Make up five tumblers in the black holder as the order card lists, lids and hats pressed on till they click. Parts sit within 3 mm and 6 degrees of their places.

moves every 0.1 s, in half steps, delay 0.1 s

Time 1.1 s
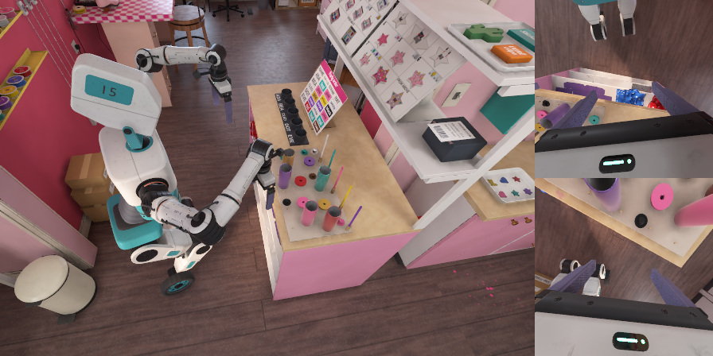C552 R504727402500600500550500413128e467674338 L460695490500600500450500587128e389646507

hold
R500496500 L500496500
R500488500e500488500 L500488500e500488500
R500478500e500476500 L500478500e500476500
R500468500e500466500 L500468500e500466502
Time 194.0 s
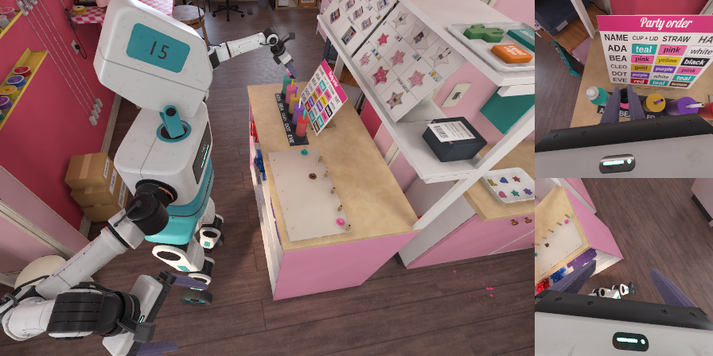C552 R465673281544589515460534415128e379662280 L546699579552582523541500409017e442659538

L500516500
L500516500
L500512500
hold
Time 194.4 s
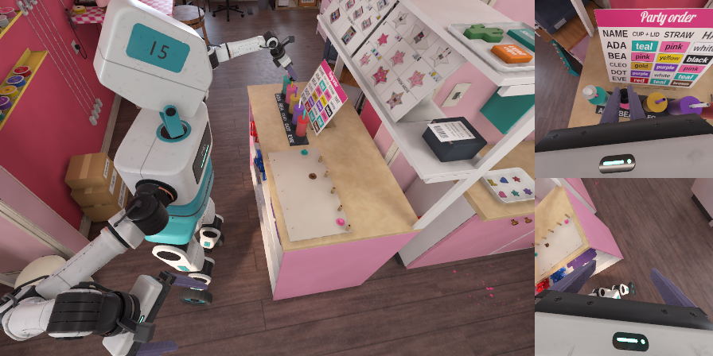C552 R465673281544589515460534415128e379662280 L546703579553582523541500409018e441659538

L498504499500500500504
hold
L499504502
hold
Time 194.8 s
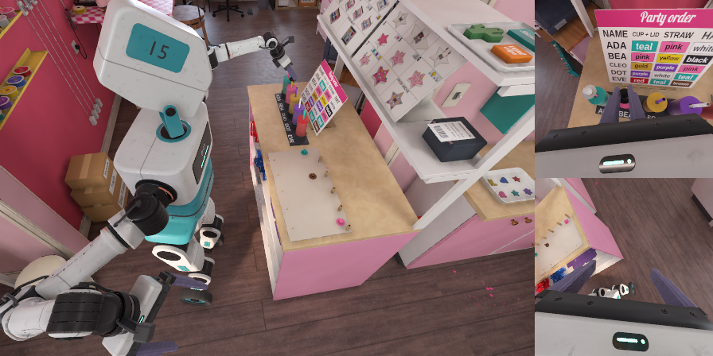C552 R465673281544589515460534415128e379662280 L546703579553581524541500409018e440659538

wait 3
L500508500
L500512500
L499516502
L500518500
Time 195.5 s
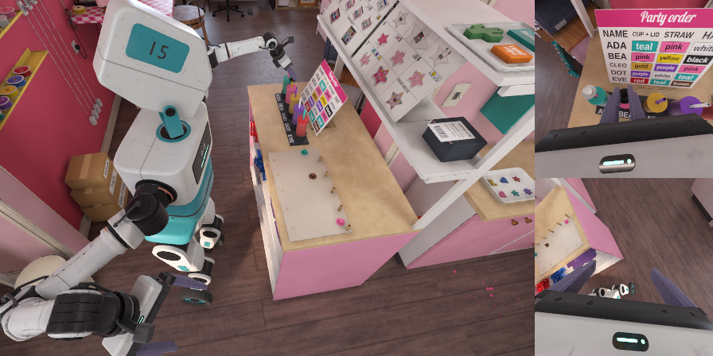C552 R465673281544589515460534415128e379662280 L546703579553581524541500409018e440658538

hold
hold
L499510502
L499502502497502505526
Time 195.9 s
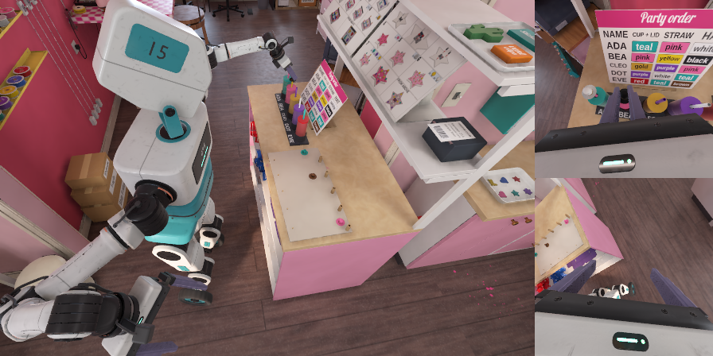C552 R465673281544589515460535415128e379662280 L546703579554581524541500409018e440658538

L500500500
L501500498499500502500
hold
L500498500
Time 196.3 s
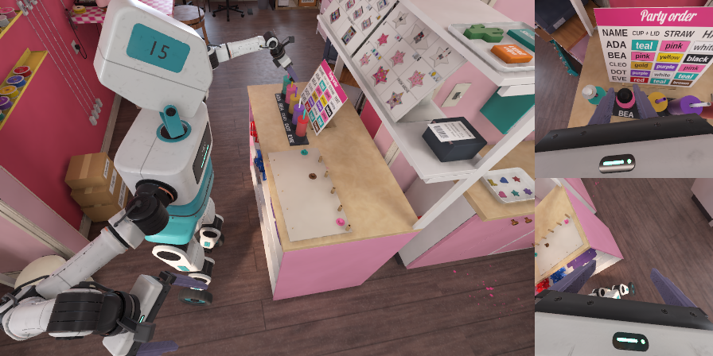C552 R465673281544589515460534415128e379662280 L546703579552582523540500409044e441659538

hold
L498496499
L492476491500502500500
L486456480500504500500
L494452459500512500500e490504501
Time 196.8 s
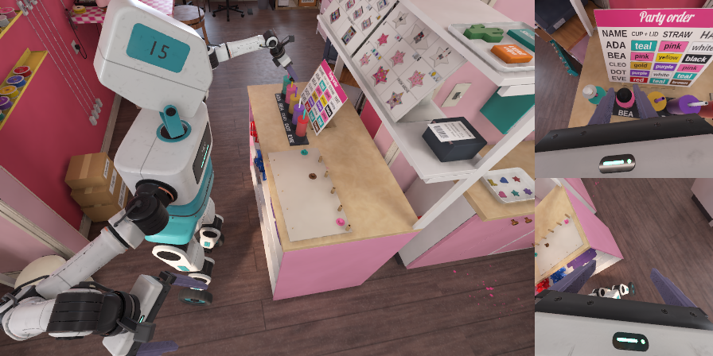C552 R465673281544589515460534415128e379662280 L545701578552582522540500408044e440658538

L507462440500520500500e498506503
L526478420500526500500
L539494405500530500500
L542506400500530500500
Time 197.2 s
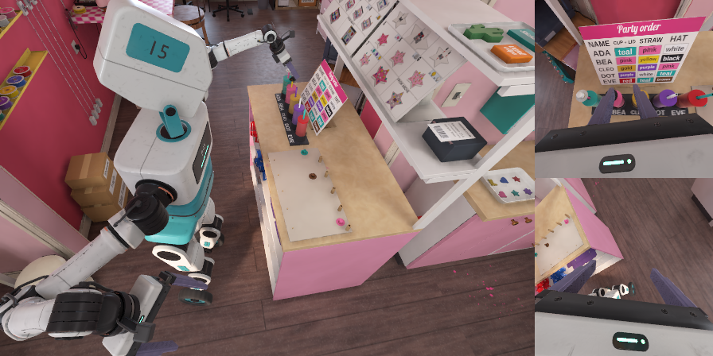C552 R465673281544589515460534415128e379662280 L547692566556582515527500404044e440659538

L542512400500528500500
L541516401499526502500
L540518403497526501500
L537522401498524499500
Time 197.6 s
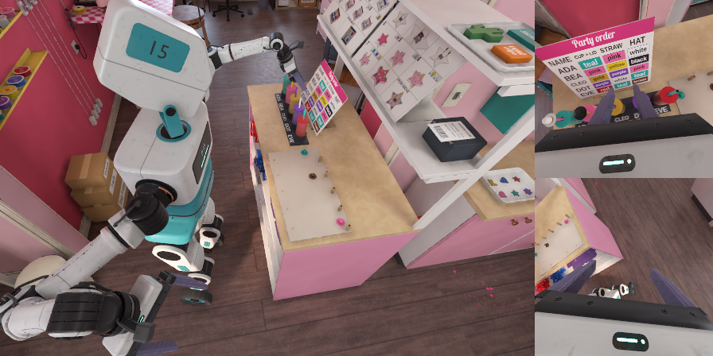C552 R465673281544589515460534415128e379662280 L557694543557582504506500400044e446659538

L534526402500522500500
L530526402500520500500
L527528402498520499500
L525528401498518499500
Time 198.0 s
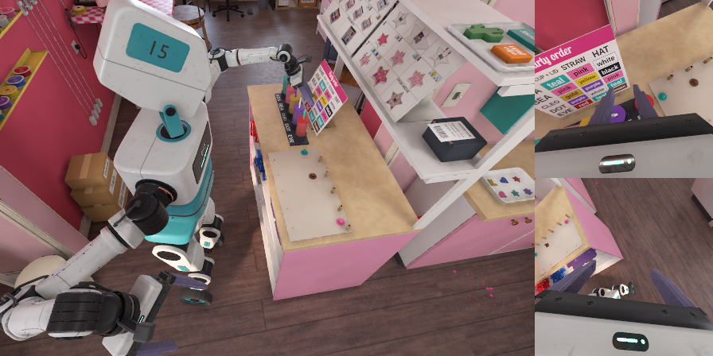C552 R465673281544589515460534415128e379662280 L565700521557582494488500401044e454660536

L522530402500516500500e540502491
L522530402500516500500
L521530401498516499500
L518534402500514500500
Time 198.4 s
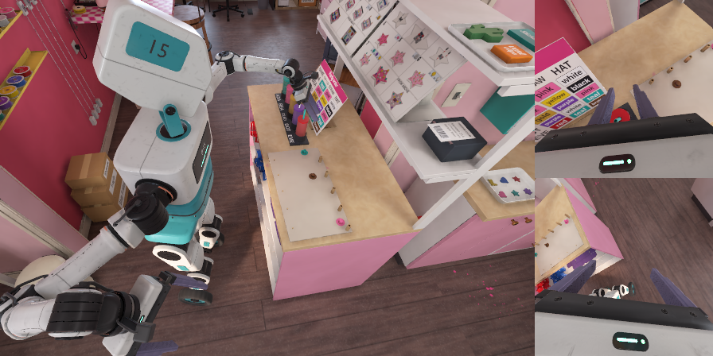C552 R465673281544589515460534415128e379661280 L570706499555582486475500403044e463661534

L516532401500514500500
L516530401500514500500e548506477
L516530401500514500500
L516528401498516499500
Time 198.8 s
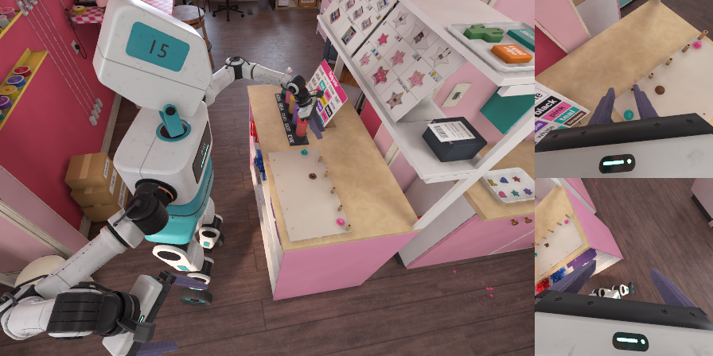C552 R465673281544589515460534415128e379662280 L574714477553582480465500406044e474664529

L516530401498516499500
L518528402500516500500
L517528399500516500500
L516528401500516500500
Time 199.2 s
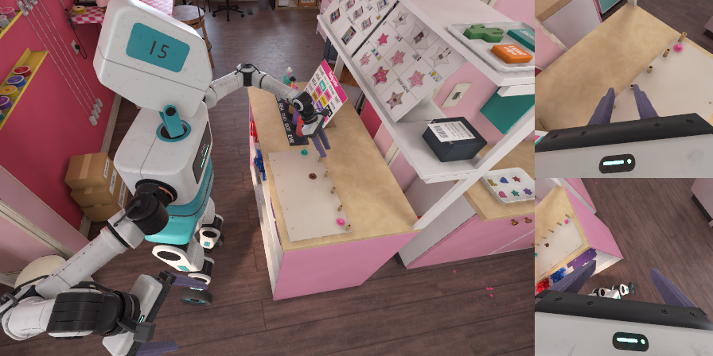C552 R465673281544589515460534415128e379662280 L578720455550582473454500411044e486667520

L516526401498518499500
L517524399499518497500
L517524399501518498500e546510437
L517524399500520500500e545508431
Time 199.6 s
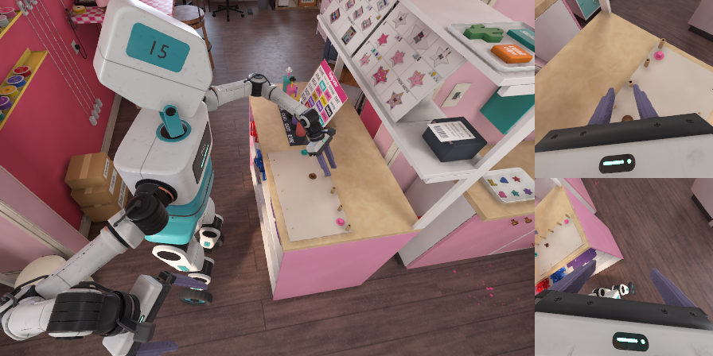C552 R465673281544589515460534415128e379662280 L582726432547582467442500418044e498672508

L519522400498520499500
L519522400498520499500
L519520400500522500500
L519520400500522500500
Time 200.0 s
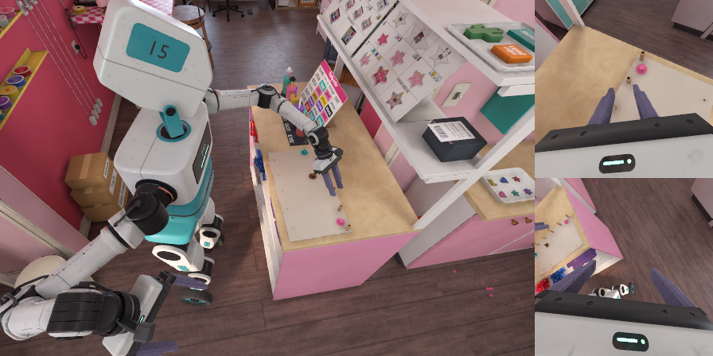C552 R465673281544589515460534415128e379662280 L587732410541582460430500428044e508674491

L520520403499522497500
L518516418499518497500
L514512436500514500500
L508506466500508500500
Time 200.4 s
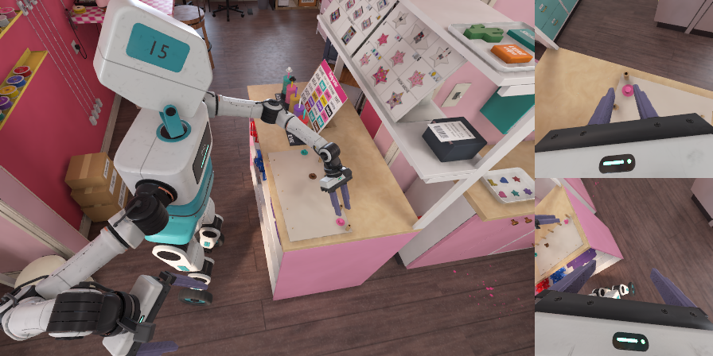C552 R465673281544589515460534415128e379662280 L591736389534582454419500441044e513677471

hold
L501498503
hold
L500504500
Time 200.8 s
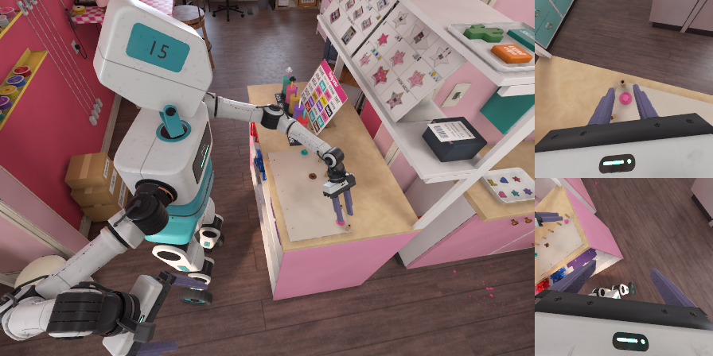C552 R465673281544589515460534415128e379662280 L592737384532582453417499444044e514677465

L500520500
L502536501
L502542501
L498538499
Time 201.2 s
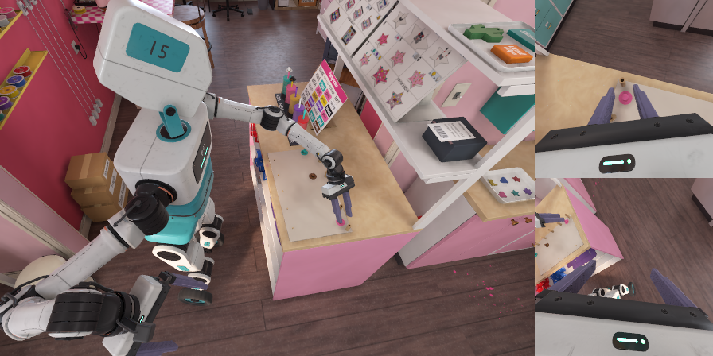C552 R465673281544589515460534415128e379662280 L592741384532582453417500444044e513679464

L500528500
L500518500
L500508500
hold
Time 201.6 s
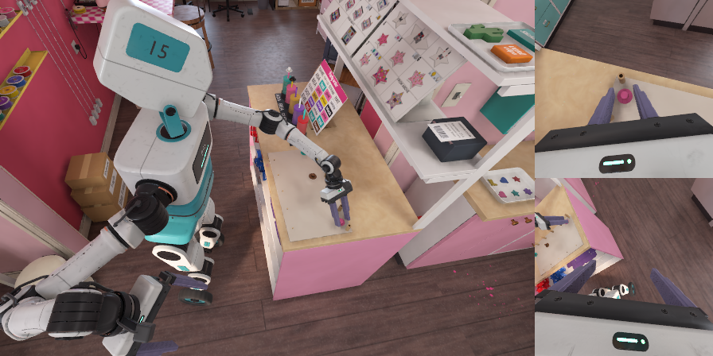C552 R465673281544589515460534415128e379662280 L592747384532582453417499444044e512682463

hold
L500500500500500500469
hold
hold
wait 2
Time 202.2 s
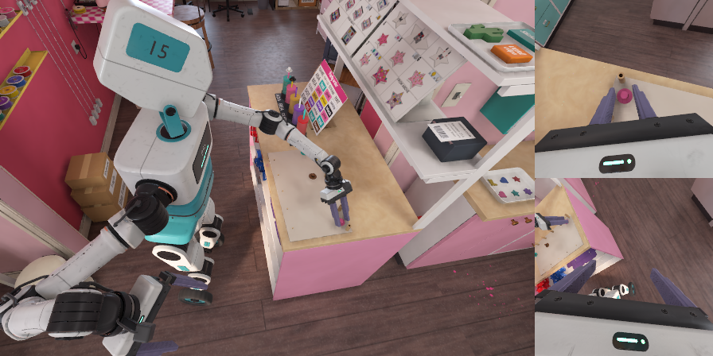C552 R465673281544589515460534415128e379662280 L592748384532582453417500444029e512682463

hold
L499500502500500500497
L500500500500500500496
L500488504
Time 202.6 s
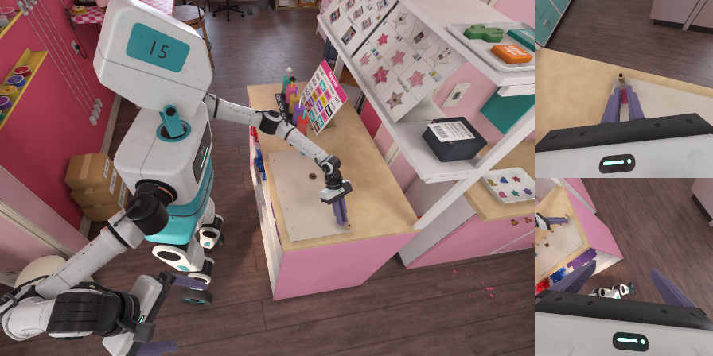C552 R465673281544589515460534415128e379662280 L592748384532582453417500444015e512682463

L495464509500496500500
L488444525500492500500
L477434547500488500500
L472434565500486500500
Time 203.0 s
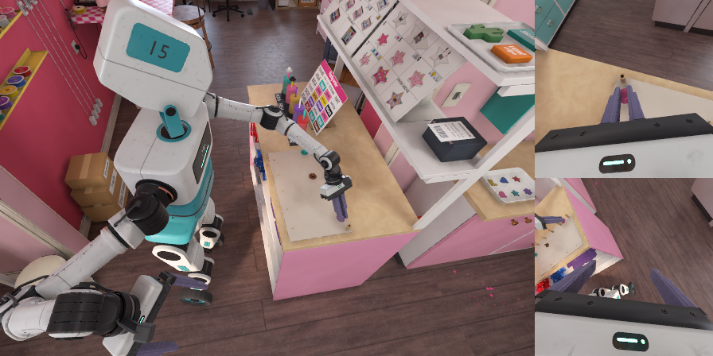C552 R465673281544589515460534415128e379662280 L591741387534582454419500441015e513679469

L466444578499486502500
L467456585499488502500
L467462589499490502500
L466466591501490503500
